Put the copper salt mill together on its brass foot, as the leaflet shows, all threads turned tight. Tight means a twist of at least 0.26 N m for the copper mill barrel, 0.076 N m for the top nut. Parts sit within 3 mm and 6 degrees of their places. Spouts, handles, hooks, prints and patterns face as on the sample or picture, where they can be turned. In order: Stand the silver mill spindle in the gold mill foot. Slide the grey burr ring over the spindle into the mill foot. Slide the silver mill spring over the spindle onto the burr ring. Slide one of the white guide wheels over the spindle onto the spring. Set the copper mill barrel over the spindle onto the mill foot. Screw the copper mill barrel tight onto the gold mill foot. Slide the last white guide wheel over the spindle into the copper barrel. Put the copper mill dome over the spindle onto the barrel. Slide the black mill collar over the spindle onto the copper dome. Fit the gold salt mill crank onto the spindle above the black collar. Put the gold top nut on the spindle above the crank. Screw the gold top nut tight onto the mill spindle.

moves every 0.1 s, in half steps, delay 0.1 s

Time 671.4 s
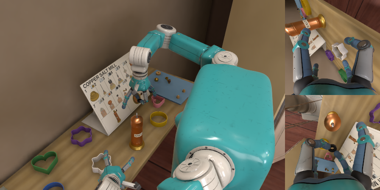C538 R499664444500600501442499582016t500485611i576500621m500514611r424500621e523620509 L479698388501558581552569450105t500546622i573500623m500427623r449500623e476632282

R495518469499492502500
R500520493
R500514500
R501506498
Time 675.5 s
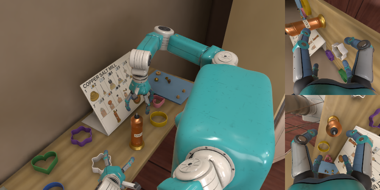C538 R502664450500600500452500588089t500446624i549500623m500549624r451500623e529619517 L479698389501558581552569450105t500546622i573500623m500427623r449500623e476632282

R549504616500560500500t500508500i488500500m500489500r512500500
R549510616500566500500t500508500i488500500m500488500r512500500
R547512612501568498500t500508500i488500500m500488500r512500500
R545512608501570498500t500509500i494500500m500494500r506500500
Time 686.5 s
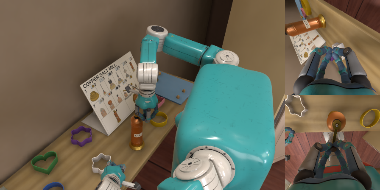C538 R507668428500600501598500517010t500491623i512500623m500514623r490500622e517615499 L479698389501558581552569450007t500510624i510500623m500490623r492500623e476632282

R500498500500504500500t501514492i474502482m504475484r519502488 Lt500500499r499500500
Rt501514492i474502482m504475484r519502488
Rt501514492i474502482m504475484r519502488
Rt501514492i474502482m504475484r519502488
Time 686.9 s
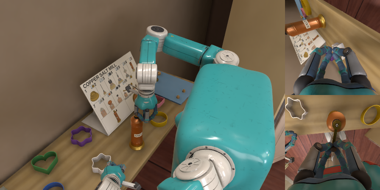C538 R506668427500600500599500512010t500491623i512500623m500514623r490500622e517615499 L479698389501558581552569450006t500510623i510500624m500490623r491500623e476632282

R501498498t501514492i474502482m504475484r519502488
R501500498t501514492i474502482m504475484r519502488
Rt501514492i474502482m504475484r519502488
R503500500t501514492i474502482m504475484r519502488
Rt501514492i474502482m505475484r519502488
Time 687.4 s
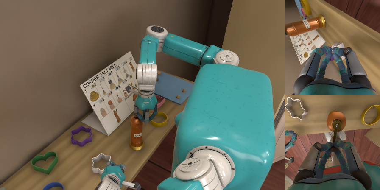C538 R506669427500600500599500512010t500491623i512500623m500514623r490500622e517615499 L479698389501558581552569450006t500510623i510500624m500490623r491500623e476632282

Rt501513492i474502482m505475484r519502488
Rt501510495i479502488m502480489r514502492
Rt500504499i493501497m501493497r505501498
Rt500499500i501500500m500501500r499500500
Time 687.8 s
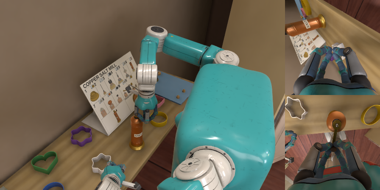C538 R506669427500600500599500512011t500490624i513500623m500514624r489500623e517615499 L479698389501558581552569450006t500510623i510500624m500490623r491500623e476632282

Rt500498500i502500500m500502500r498500500
Rt500497499i503500499m500503499r497500499
Rt500496499i503500499m500504499r496500499
Rt500487499i511500499m500511499r488500500
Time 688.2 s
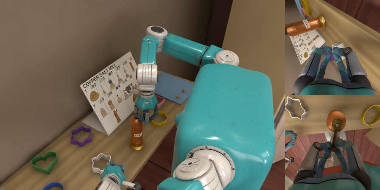C538 R506669427500600500599500512017t500487623i516500623m500518623r486500622e517615499 L479698389501558581552569450006t500510623i510500624m500490623r491500623e476632282

Rt500480500i519500500m500518500r481500501
Ri515500500m500515500
Rm500508500
Rm500502500r495500500
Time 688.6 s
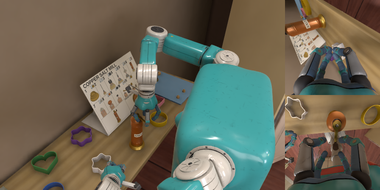C538 R506669427500600500599500512052t500468623i532500623m500533623r469500623e517615499 L479698389501558581552569450006t500510623i510500624m500490623r491500623e476632282

hold
R500494500
R500476500
R502456504
R507448525
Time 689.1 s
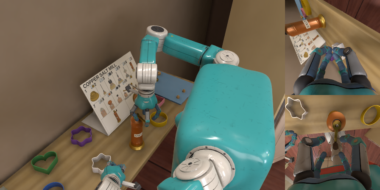C538 R506666427500600500599500512053t500467623i533500623m500533623r467500623e517613499 L479698389501558581552569450006t500510623i510500624m500490623r491500623e476632282

R511450553
R515466588500502500500
R518482617500504500500
R520496631
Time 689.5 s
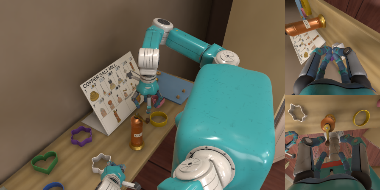C538 R508657438500600500599500512053t500467623i533500623m500533623r467500623e524610509 L479698388501558581552569450006t500510623i510500624m500490623r491500623e476632282

R522506633501502498500
R521514630501504498500e620506580
R521518630500504500500e628508569
R521520630500504500500e627508554
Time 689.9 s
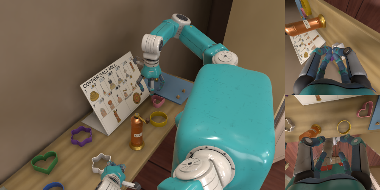C538 R513659471500600500600500509053t500467623i533500623m500533623r467500623e555613533 L479698389501558581552569450006t500510623i510500624m500490623r491500623e476632282

R520522631502504501500
R518526627502504501500
R518530627500504500500
R518534627500504500500
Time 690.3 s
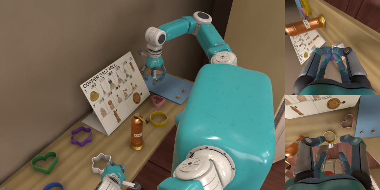C538 R517665499500600500600500505053t500467623i533500623m500533623r467500623e580613539 L479698389501558581552569450006t500510623i510500624m500490623r491500623e476632282

R519536626502504501500
R519540626502504501500
R519544623500504500500
R517548622500504500500
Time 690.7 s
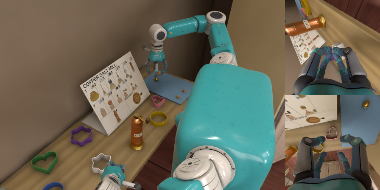C538 R521674527500600500600500502053t500467623i533500623m500533623r467500623e593613539 L479698389501558581552569450006t500510623i510500624m500490623r491500623e476632282

R518552620503504500500
R518560617503504500500
R515568608
R513580594502502501500e481532506
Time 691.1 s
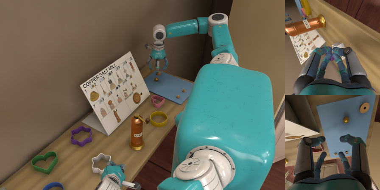C538 R525687553500600500600500499053t500467623i533500623m500533623r467500623e593617539 L479698389501558581552569450006t500510623i510500624m500490623r491500623e476632282

R511588573502502501500e476534505
R506572542e476534505
R504550515
R502526501
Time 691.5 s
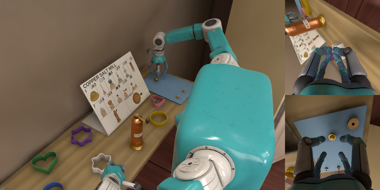C538 R526704566500600500600500498053t500467623i533500623m500533623r467500623e589624540 L479698389501558581552569450006t500510623i510500624m500490623r491500623e476632282

R500510500
hold
hold
hold
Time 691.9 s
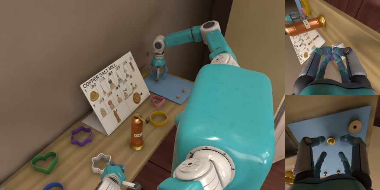C538 R526707566500600500600500498053t500467623i533500623m500533623r467500623e588625540 L479698389501558581552569450006t500510623i510500624m500490623r491500623e476632282

R497514498t500505500i496500500m500495500r505500500
R491532498
R493536500t500505500i496500500m500495500r505500500
R497528500t500505500i496500500m500495500r505500500
